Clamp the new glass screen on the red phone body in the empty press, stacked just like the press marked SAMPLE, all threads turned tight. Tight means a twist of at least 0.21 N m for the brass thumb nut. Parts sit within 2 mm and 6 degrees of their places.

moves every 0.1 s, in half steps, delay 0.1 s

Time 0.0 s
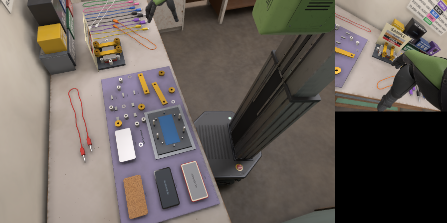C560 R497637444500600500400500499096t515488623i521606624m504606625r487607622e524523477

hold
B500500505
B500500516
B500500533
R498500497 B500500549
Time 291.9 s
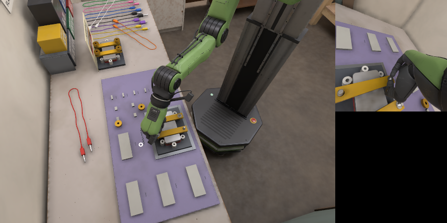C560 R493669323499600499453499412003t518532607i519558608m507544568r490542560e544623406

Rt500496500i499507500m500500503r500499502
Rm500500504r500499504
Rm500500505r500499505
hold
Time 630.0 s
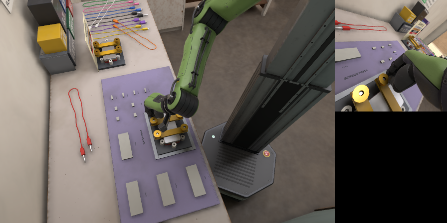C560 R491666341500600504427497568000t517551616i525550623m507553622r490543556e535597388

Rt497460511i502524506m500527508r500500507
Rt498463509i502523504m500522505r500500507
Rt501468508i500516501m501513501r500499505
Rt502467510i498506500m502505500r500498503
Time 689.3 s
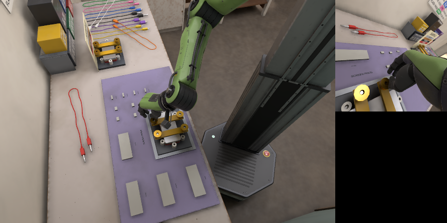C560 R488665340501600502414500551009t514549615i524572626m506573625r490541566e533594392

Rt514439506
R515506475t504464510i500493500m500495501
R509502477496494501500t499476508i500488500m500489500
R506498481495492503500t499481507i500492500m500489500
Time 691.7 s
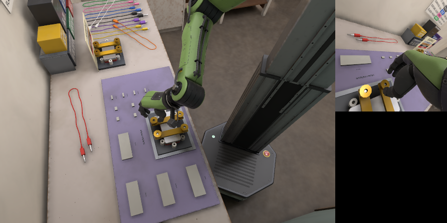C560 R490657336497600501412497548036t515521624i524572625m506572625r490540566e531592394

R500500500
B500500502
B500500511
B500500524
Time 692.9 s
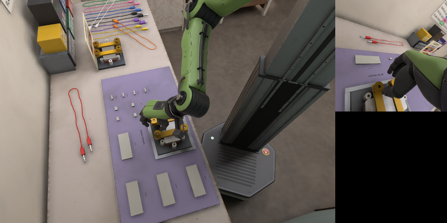C560 R492657327497600501409497542036t515521624i524572625m506572625r490540566e529592387

R502500499500494500500
R502500499499490498500
R502500499499484498500
R502500496499478498500
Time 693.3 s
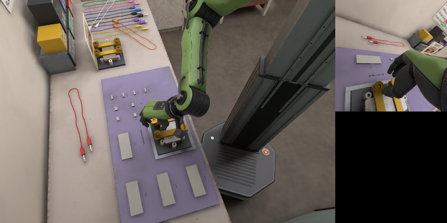C560 R492657327497600501408497538036t515521624i524572625m506572625r490540566e529591388

R503502493501472497500
R503502493501466497500
R504504492499464498500
R504504495499464498500
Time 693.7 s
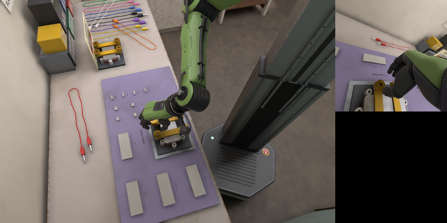C560 R492658326499600501402499520036t515521624i524572625m506572625r490540566e527588392

R505504494499464498500
R504504492499464498500
R504504492500464500500
R504506495500464500500
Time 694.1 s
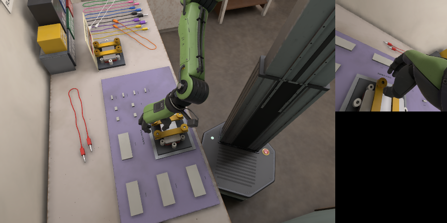C560 R493658324500600500400500494036t515521624i524572625m506572625r490540566e525583396

R504506495500466500500
R504506495500468500500
R504504495500472500500
R504504495500478500500
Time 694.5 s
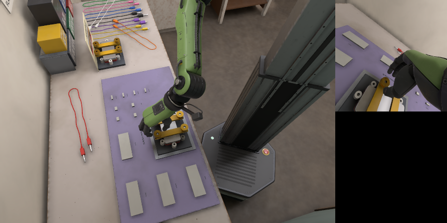C560 R494660323500600500405500470036t515521624i524572625m506572625r490540566e523579398

R502502496500486500500
hold
hold
R500508500
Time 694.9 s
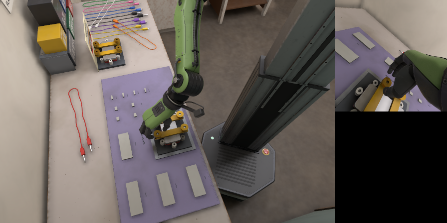C560 R494660323500600500409500459036t515521624i524572625m506572625r490540566e522577399

R500516500
R500522500501500497500
R500522500
R500516500
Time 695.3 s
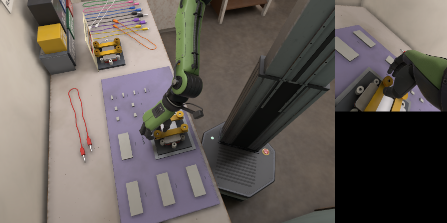C560 R494663323501600501409501459036t515521624i524572625m506572625r490540566e524580399

hold
hold
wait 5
R501498497
Rt500505500i500496500m500496500
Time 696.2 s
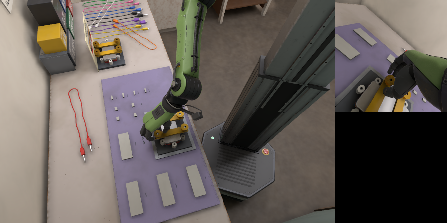C560 R494665323502600501409502459036t515521624i524572625m506572625r490540566e525582398

R502500499i500495500
Rt500505500m500496500
Rt500504500i500495500m500496500
Rt500504500i500495500m500496500
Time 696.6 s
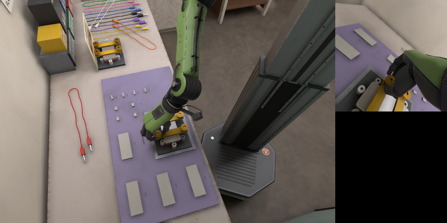C560 R494665322501600501409502459028t515525624i524568625m506568625r490540566e525582398

Rt500504500i500495500m500496500
Rt500499500i500499500m500496500
Rt500508498i499496499m500497499
Rt502525491i498488496m500490495r500500497
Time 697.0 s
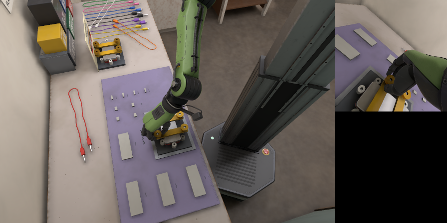C560 R494665322501600501409502459022t515527625i524564626m506565625r490540566e525582398

Rt504537484i497481493m500483492
Rt504536484r500500497
Rt503537482i497480492m499482491r500500497
Rt504540479i497478491m498480490r500500497
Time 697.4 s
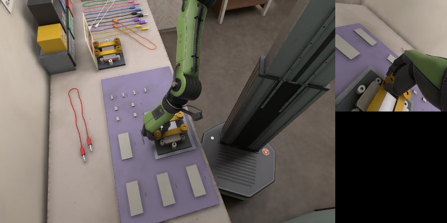C560 R494665322502600501409502459018t517530624i523563625m507564625r490540563e525582398

Rr500500497
Rr500500497
R500498500500506500500t503539480i496479491m501481491
R500498500501528497500r500501497
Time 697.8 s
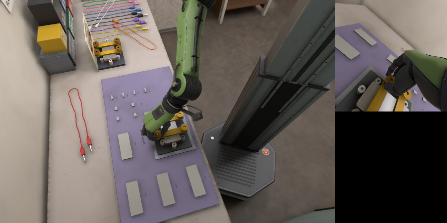C560 R494665322502600501409502459016t517531624i525562625m504563624r490541559e525582398

R500498500501550497500
R499498498501564497500
R499498498501568497500i496482492m499480490r500501499
R498498501502568499500t509540480i496483493
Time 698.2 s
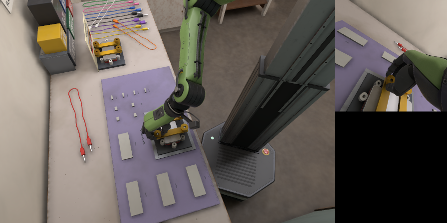C560 R494665322504600500401504488016t511531624i525560624m506565625r490541557e529588394

R499498503502568499500t513540480m499477489r499502499
R498498501503568501500
R499498503504562502500t517539480m503480490
R499498503503542501500
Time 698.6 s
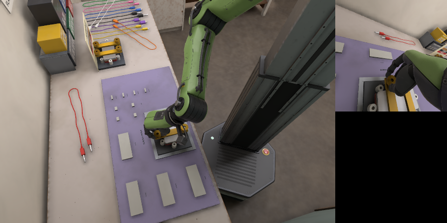C560 R494665321504600498406504535012t504533622i525557624m500563624r489543556e533596384

Rt522538480m505479489
hold
R502498503500502500500t525539480
hold
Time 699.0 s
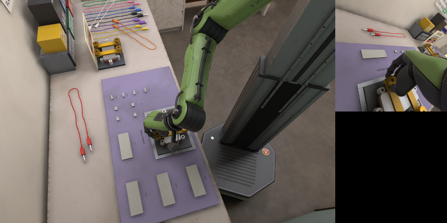C560 R494665321503600498414503551011t502533622i525555624m502564625r489544555e534599380

Rt526539479i495486493
R501498502500500500500
hold
hold
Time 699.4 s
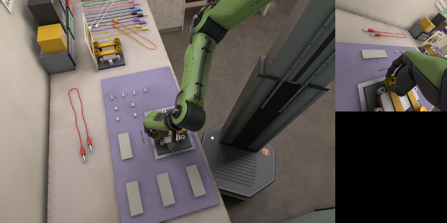C560 R493665321503600498413504550012t502533622i524556624m501564625r489544555e533598380

Rt527540478i496485492
Rt520536483i496487494m504479490
Rt511516496i498494498m502492497
Rt500499500i500501500m499500500
Rt500498500i500501500m497501500
Rt500498500i500503500m499503500
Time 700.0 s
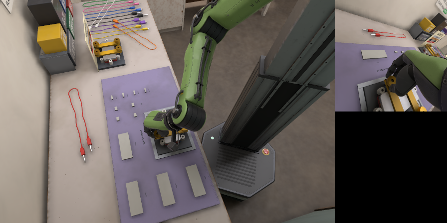C560 R493665321503600498413503550014t502531622i524557624m503565625r489544555e533598380

Rt501497500i500504500m499504500
Rt506490501i501512501m500510500r500498504
Rt510490501i500514500m502507500r500499505
Rt510494502i499512501m503503500r500499505
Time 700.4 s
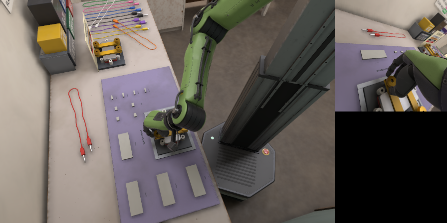C560 R493665322503600498414503551025t503526623i525563624m501570625r489543556e533598380

Rt507499501i498504500m504498500r501499505
Rr501499505
Rt502501500i500498500r500499504
Rr500499503
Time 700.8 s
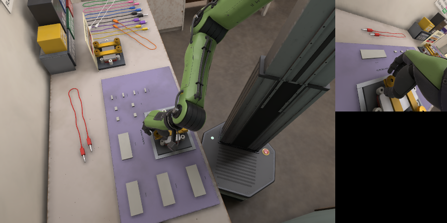C560 R494665322503600498414503551037t514521624i524573625m505573625r490541563e534598380

R500500500
hold
R500500500500498500500
R501498502500482500500
R503494505500462500500
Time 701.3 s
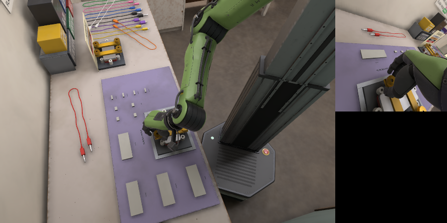C560 R494665322503600498414504550036t514521624i524572625m506572625r490540566e534598380

R503494505500446500500
R502494503500442500500
R503498501500442500500
R502502499498442501500
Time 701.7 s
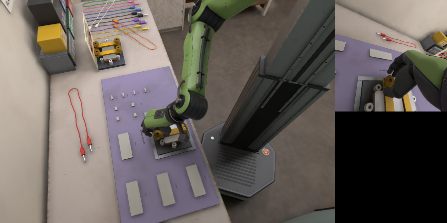C560 R494664322504600500402504519036t514521624i524572625m506572625r490540566e531593388

R502506499498442501500
R503506501498444501500
R503504501498460501500
hold
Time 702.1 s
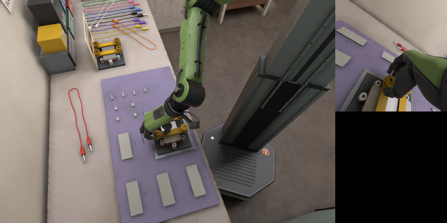C560 R494665322503600501403503478036t514521624i524572625m506572625r490540566e527586396

hold
hold
hold
R498500501t501504500i500497500m500496500
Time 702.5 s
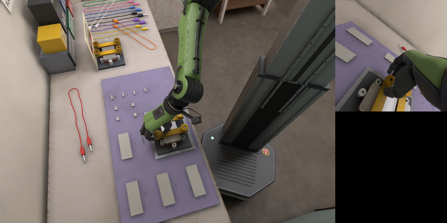C560 R494665322503600500405503470036t514521624i524572625m506572625r490540566e527584397

Ri500496500m500495500
Rt500504500i500496500m500495500
Rt500504500i500496500m500495500
Ri500496500m500495500
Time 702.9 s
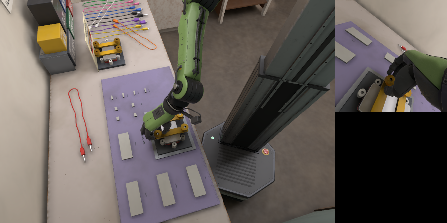C560 R494665323503600500404502471028t515525624i524569625m506568625r490540566e527584397

Rt500504500i500496500m500495500
Rt500504500i500496500m501500500
Rt500499500i500496500
Rt501507498i499497499m500495498
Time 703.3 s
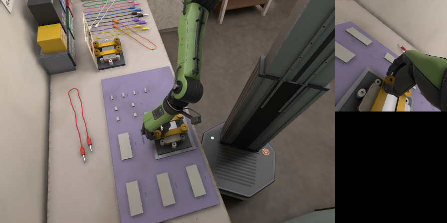C560 R494665322503600500404502471022t515527625i524564625m506565626r490540566e527584397

Rt502524492i498489496m499486494r500500497
Rt503531488i497486495m499483493
Rr500500497
Ri498486495m499484493r500500497
Rr500500497
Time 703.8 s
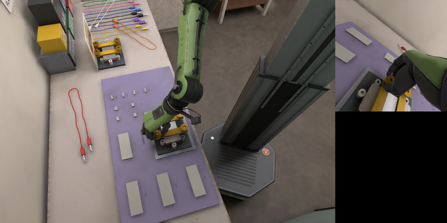C560 R494665322503600500404502471018t516530624i523563625m506564625r490540563e527584397

Rr500500497
Rt502529488r500501497
hold
R500498500500504500500r500501497
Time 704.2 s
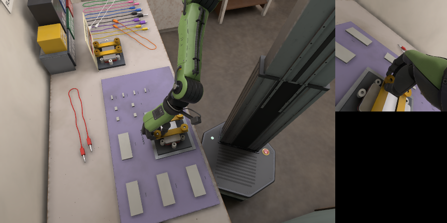C560 R494665322503600500404502471018t516530624i524562625m506563625r490541559e527584397

R500498500502532499500
R499498498501562497500t502531487i497486495m500483493r500501498
R499498498501578497500t504535484i497484494m500481491
R499500498502582499500t507539481i497484493m499478489r500501499
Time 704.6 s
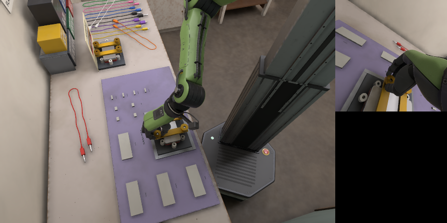C560 R494665322504600500400504492018t513530624i524561624m506564625r490542557e529589393

R500500500503582501500t510541479i497484493m497476488
R501500502503576501500t514541479i497486494
R504500502503550501500t517540480m494474487
Rt521540480i497489496m493473486
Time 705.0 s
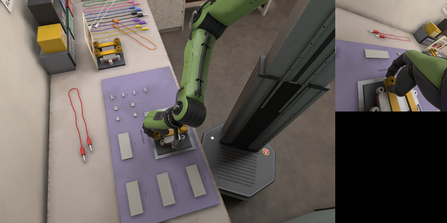C560 R493665321503600498411504546014t503531622i524556623m512565626r490543556e533598381

R505498504500504500500t524540480m493472485
R505498504t524540479i497490495m498473485
Rt523540479i496488494m500476487
hold
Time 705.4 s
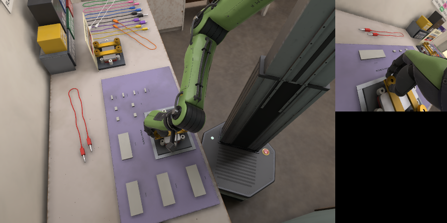C560 R493665322502600498416503554014t505531623i525558624m506564626r490543556e534599379

R500500500t522541478i495485493m497475486
hold
Rt523541477
hold
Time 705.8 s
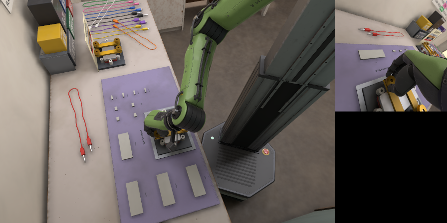C560 R494665322502600498416503554015t508531623i524559624m506563626r490543556e534599379

Rt517537482i497486494m500480489
Rt508516495i498494498m500491496
Rt499500500i500501500m499500500
Rt498498500i499501500m499502500
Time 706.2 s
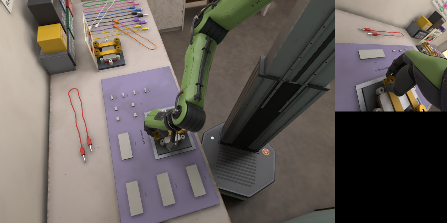C560 R494665322502600499416503554017t511530624i525560624m507564626r490543556e534599379

Rt499498500i500503500m500503500
Rt500497500i500504500m500504500
Rt503491500i500511501m500509500r500499504
Rt505492500i499511500m500506499r500498506
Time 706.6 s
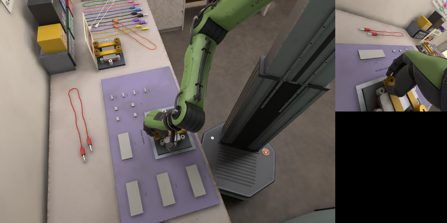C560 R493665322503600499416503554023t509527624i525563624m506567626r490543556e534599379

Rt505496500i499506500m501503499r500498508
Ri499501500
Rr500500504
hold
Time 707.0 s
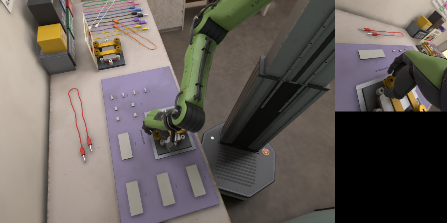C560 R493665322503600499416503554037t514520624i524572625m506573625r490540564e534599379

hold
R503496501499478498500t501501500r500500501
R504494502499456498500
R502494503499444498500
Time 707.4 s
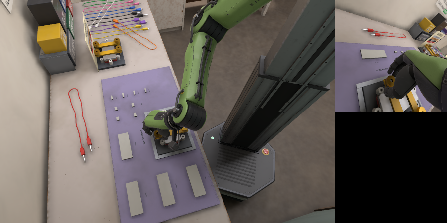C560 R494664322503600499411503545036t514521624i524572625m506573625r490541566e533598380

R501496502500444500500
R502500499500444500500
R502502499498444501500
R502504499498446501500
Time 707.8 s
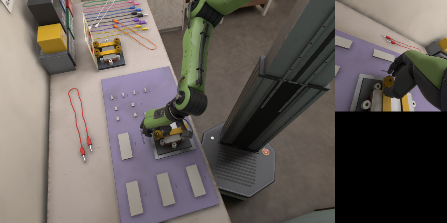C560 R494664322504600500400504507036t515521624i524572625m506573625r490541566e531592390

R503504501498450501500
R503504501500468500500
R501502502500486500500
hold
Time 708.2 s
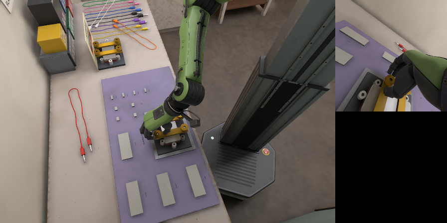C560 R494665322503600501403503478036t515521624i524572625m506573625r490541566e528586395

hold
hold
hold
hold
Rt500503500i500497500m500496500
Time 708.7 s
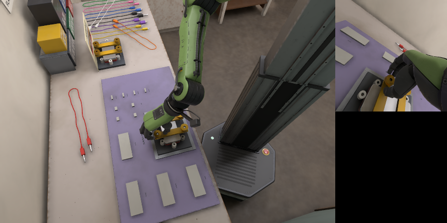C560 R494665323503600501403503477036t515521624i524572625m506573625r490541566e527586396

Ri500496500
Ri500496500m500495500
Rt500503500i500496500m500495500
Ri500496500
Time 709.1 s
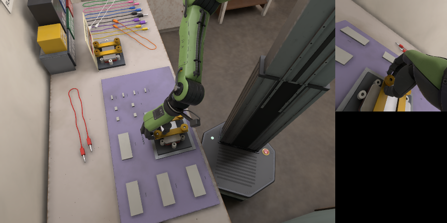C560 R494665323503600501403503477029t515524624i524568625m506568625r490541566e527586396

Rt500503500i500496500m500495500
Rt500503500i500501500m500500501
Rt500503501i500501500m500501500
Rt500503501
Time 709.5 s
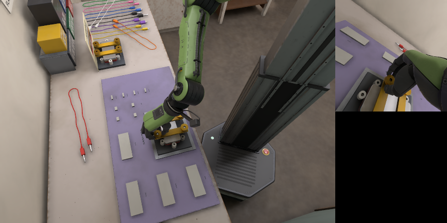C560 R494665323503600501403503477024t515527624i524566625m506565626r490541566e527586396

Rt500504499i500497499m500496498
Rt501515495i499492498m500490497r500500497
Rt502518493i499490497m499488496
Rt502522492i498488497m499488495r500500497
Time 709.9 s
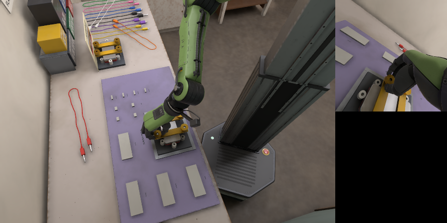C560 R494665323503600501403503477020t515529624i524565625m507564625r490541564e527586396

Rt503526490i498487496m499487494r500500497
Rt504528489i498486496m500486494
Rt504530488i498484495m500484494r500500497
Rt504531487r500500497
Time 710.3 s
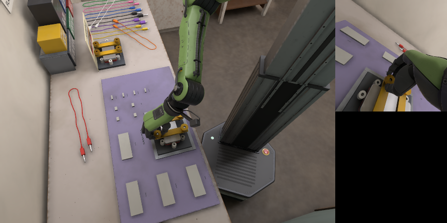C560 R494665323503600501403503477018t515530624i524564625m506563625r490541561e527586396

R502498499500506500500t504532486i498484494m499484493
R501498497499532498500t505533485i497484494m499483492r500501497
R502500496501562497500t505534485i497483494
R499500496501578497500t507537483i497483494m498482491
